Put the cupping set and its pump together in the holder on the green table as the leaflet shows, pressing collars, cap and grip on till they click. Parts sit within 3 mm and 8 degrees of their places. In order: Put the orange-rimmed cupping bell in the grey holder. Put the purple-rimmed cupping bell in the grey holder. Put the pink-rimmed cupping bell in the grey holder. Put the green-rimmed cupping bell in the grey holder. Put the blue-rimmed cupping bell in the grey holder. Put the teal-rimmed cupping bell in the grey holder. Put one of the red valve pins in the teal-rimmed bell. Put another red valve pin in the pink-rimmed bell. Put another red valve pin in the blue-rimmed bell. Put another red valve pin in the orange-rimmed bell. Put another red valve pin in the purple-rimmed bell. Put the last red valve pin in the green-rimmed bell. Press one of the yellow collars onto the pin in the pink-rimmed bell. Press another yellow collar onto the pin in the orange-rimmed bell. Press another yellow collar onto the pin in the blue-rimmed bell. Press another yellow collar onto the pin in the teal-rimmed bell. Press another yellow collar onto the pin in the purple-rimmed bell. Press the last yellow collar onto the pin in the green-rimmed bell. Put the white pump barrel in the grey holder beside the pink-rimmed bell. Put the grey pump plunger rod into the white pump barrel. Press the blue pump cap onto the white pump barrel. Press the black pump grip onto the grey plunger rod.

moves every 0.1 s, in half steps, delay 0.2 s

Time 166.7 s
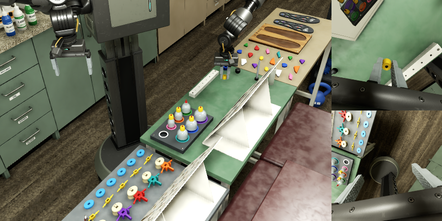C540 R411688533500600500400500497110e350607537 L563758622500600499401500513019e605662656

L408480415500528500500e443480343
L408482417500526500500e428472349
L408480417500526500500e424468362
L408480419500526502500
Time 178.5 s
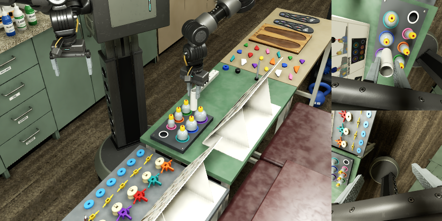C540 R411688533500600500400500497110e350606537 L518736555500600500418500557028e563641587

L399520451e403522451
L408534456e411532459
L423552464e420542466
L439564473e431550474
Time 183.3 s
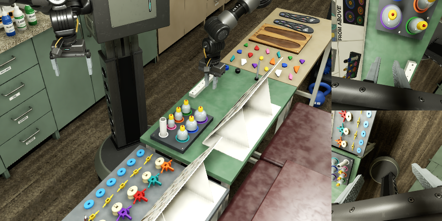C540 R411688533500600500400500497110e350607537 L546747592499600499418500557028e593647618

L594494584e543490641
L592492583
L592492583
L592492583
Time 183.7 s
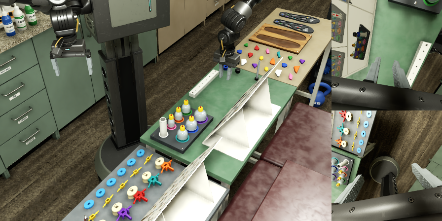C540 R411688533500600500400500497110e350606537 L564746607499600499418500557028e603646643

L594494584
L592494585
L594494584
L592492583
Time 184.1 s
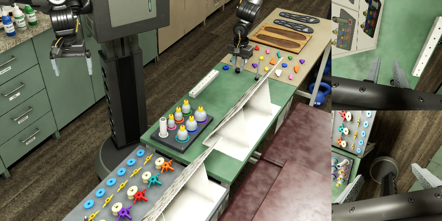C540 R411688533500600500400500497110e350606537 L581744622499600499418500557028e606647671

L592492583
L592494583
L580502572
L561516551
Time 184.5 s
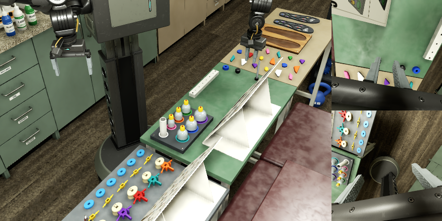C540 R411688533500600500400500497110e350606537 L599743638500600499418500557028e602651694

L535522531502500500500
hold
hold
hold
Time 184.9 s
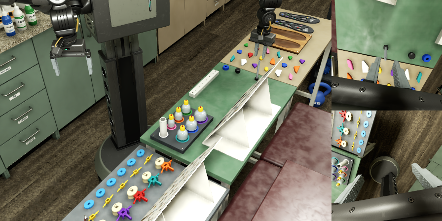C540 R411688533500600500400500497110e350606537 L611745649499600499418500557028e599654704

hold
L500520500500500500490
L502540500
L502552500
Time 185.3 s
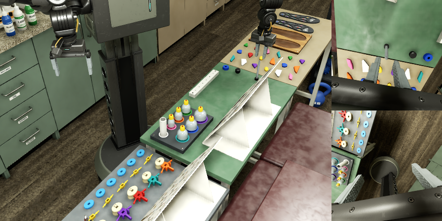C540 R411688533500600500400500497110e350606537 L612746649500600500418500557028e599654703

L502548498
L498534500
L500518500
hold
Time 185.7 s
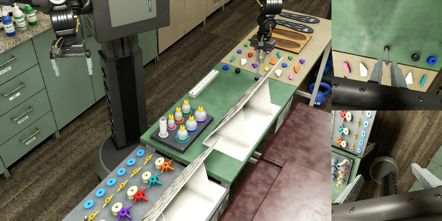C540 R411688533500600500400500497110e350606537 L612754649499600500418499557018e600654700

L500500500
hold
L500500500500500500482
L500500500
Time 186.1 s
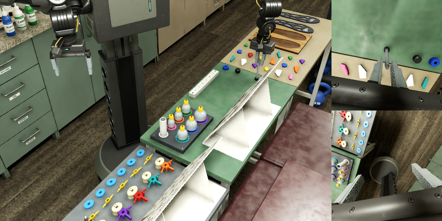C540 R411688533500600500400500497110e350606537 L612756649499600500418500557018e600654699

hold
hold
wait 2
L493488495
L483470484
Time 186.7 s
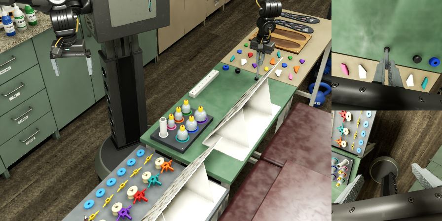C540 R411688533500600500400500497110e350606537 L612756649499600500418500557009e600654699

L462458465
L436462441
L413470425500500500500
L406474416
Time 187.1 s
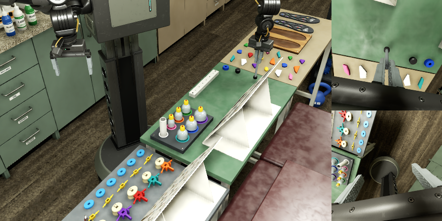C540 R411688533500600500400500497110e350606537 L608751645500600499418500557009e600654699

L406476416
L405476414
L406476416
L406476418e506480370
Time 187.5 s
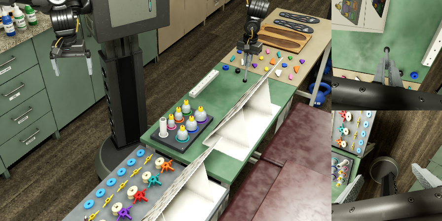C540 R411688533500600500400500497110e350606537 L590746630500600500418500557009e604651685

L404476416500500500500e501474362
L404476416
L406474416
L406476416
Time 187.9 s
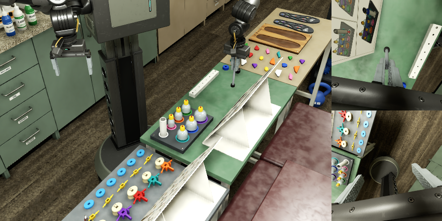C540 R411688533500600500400500497110e350606537 L572741614500600499418500557009e606648661

L406476416e460476365
L404476418e446474365
L406474416
L404474416e430466379
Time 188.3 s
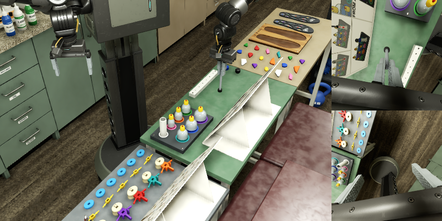C540 R411688533500600500400500497110e350606537 L555737599500600500418500557009e600644634

L404476416e421456387
L406476418e415460396
L406474418e412470407
L406474416e414482416
